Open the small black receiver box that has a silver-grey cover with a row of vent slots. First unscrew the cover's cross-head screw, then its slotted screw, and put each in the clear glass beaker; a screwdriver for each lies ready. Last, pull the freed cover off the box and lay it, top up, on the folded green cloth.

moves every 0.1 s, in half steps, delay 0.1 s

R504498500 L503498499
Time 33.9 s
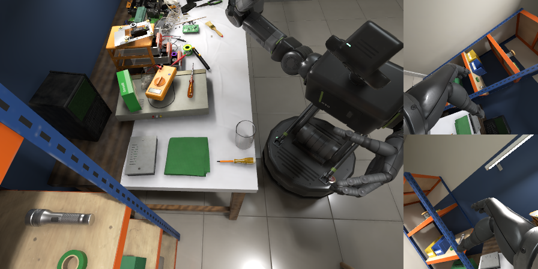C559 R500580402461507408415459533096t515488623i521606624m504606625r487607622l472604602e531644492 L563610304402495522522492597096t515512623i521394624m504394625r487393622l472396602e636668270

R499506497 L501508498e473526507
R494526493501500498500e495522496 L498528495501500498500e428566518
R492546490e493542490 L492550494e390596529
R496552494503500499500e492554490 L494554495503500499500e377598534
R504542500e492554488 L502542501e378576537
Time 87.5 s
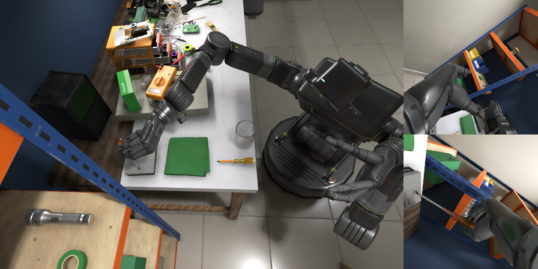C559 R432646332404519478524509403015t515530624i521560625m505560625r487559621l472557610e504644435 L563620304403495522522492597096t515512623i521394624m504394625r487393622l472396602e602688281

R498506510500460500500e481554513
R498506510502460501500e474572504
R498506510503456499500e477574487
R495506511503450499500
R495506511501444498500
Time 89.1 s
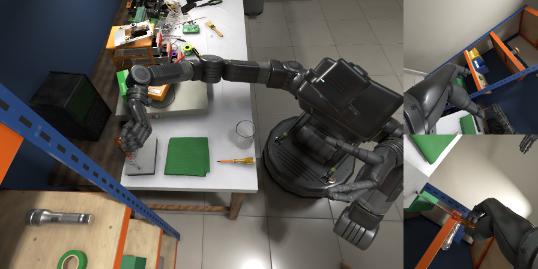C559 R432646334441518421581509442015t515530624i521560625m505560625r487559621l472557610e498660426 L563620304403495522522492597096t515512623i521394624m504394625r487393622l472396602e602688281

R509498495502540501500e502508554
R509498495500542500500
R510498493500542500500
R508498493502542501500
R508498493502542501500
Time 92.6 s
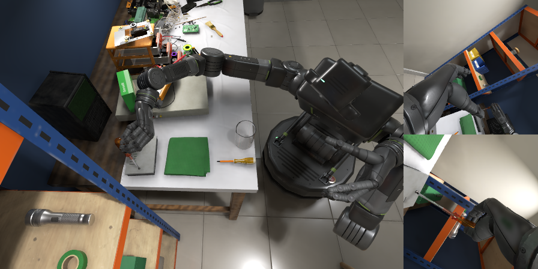C559 R432646334429519433570509429015t515530624i521560625m505560624r487559621l472557610e499660435 L563620304403495522522492597096t515512623i521394624m504394625r487393622l472396602e602688281

R501506503500472500500
hold
R502504501502498501500
hold
hold
R503500499
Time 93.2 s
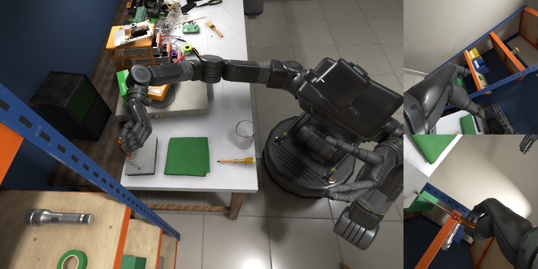C559 R432646334441518421581509442015t515530624i521560625m505560624r487559621l472557610e498660426 L563620304403495522522492597096t515512623i521394624m504394625r487393622l472396602e602688281

R503498499502504501500
R503496497502520501500
R506496496503538499500
R510498493502552501500
R510498492500556500500
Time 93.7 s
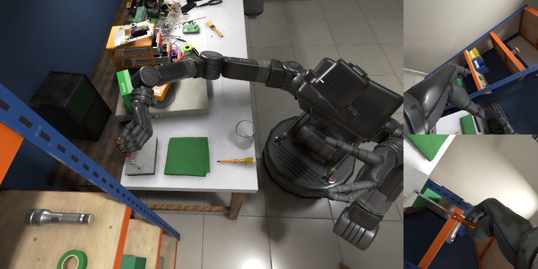C559 R431646334429519433570509429015t516530624i521560625m505560624r487559621l472557610e498660431 L563620304403495522522492597096t515512623i521394624m504394625r487393622l472396602e602688281

R511498490499552502500
R509498491500546500500
R508498493500542500500
R508498493500542500500
R506498492500544500500
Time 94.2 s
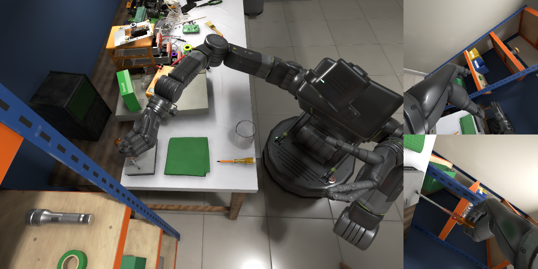C559 R432646333408519466536510407015t516530624i521559625m505560624r487559621l472557610e502648438 L563620304403495522522492597096t515512623i521394624m504394625r487393622l472396602e602688281

R504498491500546500500
R502498490500552500500e503484440
R501498489500556500500
R499496488500558500500
R501496489499552502500e509494412
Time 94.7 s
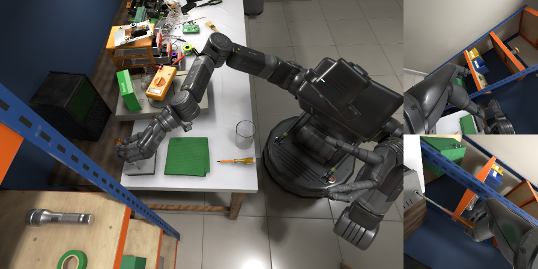C559 R432646332402519507495510401015t516530624i521559625m505560624r487559621l472557610e505640428 L563620304403495522522492597096t515512623i521394624m504394625r487393622l472396602e602688281

R502496495499532502500
R504498500
R503502503
R503504503500492500500
R504506506501470498500
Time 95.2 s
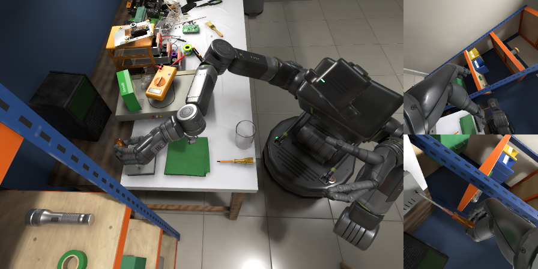C559 R432646332405518525477509403015t515530624i521559625m505560624r487559621l472557610e506639417 L563620304403495522522492597096t515512623i521394624m504394625r487393622l472396602e602688281

R504506511501452498500
R502506514501440498500
R500506513501442498500
R499506513501448498500e493526554
R499506511501454498500e492526536
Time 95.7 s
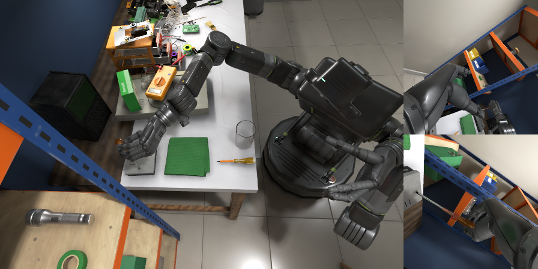C559 R432646332403518485517510402015t515530624i521560625m505560624r487559621l472557610e504642433 L563620304403495522522492597096t515512623i521394624m504394625r487393622l472396602e602688281

R499506508501458498500
R499506508500460500500
R498506510500460500500
R495506511503456499500
R495506511503448499500t505543478i498470483m500491496r501494498
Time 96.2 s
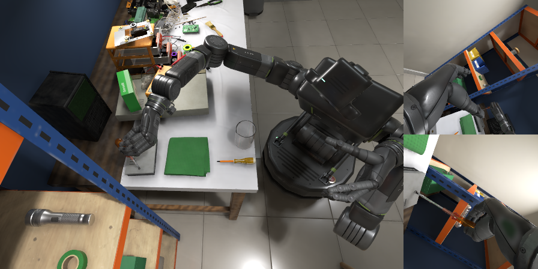C559 R432646333413518454548509413015t515530624i521560625m505560624r487559621l472557610e502650439 L563620304403495522522492597096t515512623i521394624m504394625r487393622l472396602e602688281

R495506511500444500500
R494506508500444500500
R494504508500448500500
R498504504500464500500
hold
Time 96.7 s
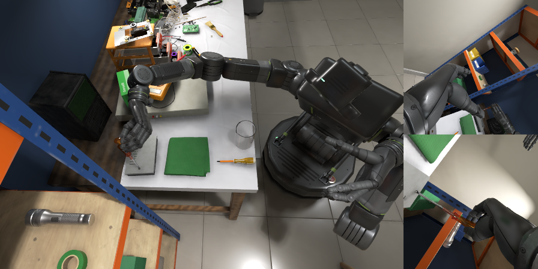C559 R431646334441519422581509441014t515530624i521559625m504560624r488559621l472557610e498659428 L563620304403495522522492597096t515512623i521394624m504394625r487393622l472396602e602688281

hold
R504504502
hold
hold
R502500501
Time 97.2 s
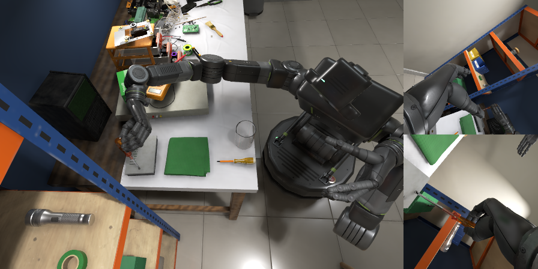C559 R432646334444518419583509444014t515530624i521559625m504560624r488559621l472557610e499658424 L563620304403495522522492597096t515512623i521394624m504394625r487393622l472396602e602688281

R502498501502502501500
R503496497502516501500
R506496496502532501500
R509498495500546500500
R510498493500554500500
